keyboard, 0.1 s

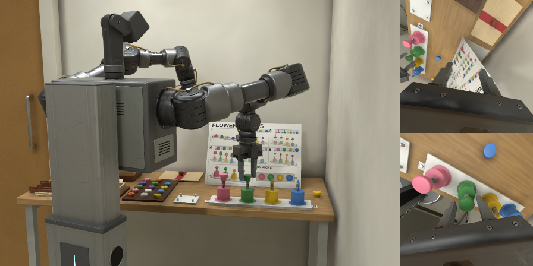R 180 458 1685, 0 100 0, 86 0 51, 47. L -13 272 1975, 25 97 1, -5 0 100, 63. Base. Camera 574, 0 17 99, 100 1 0

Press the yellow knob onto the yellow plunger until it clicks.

R> d8 r15 w2 k1 q2 l1 z5
